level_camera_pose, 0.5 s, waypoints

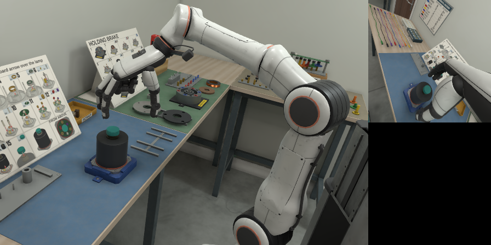R -97 418 846, 0 100 1, -97 0 -24, 116, tips 21 -2 177, 34 135 178, 9 135 178, -14 57 94, -31 56 85. Base. Camera 1489, 6 45 89, 99 -14 0
R476604461500600501403500476116t500500500i500500500m500500500r500500500l500500500 B500500500

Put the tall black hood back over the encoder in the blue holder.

done
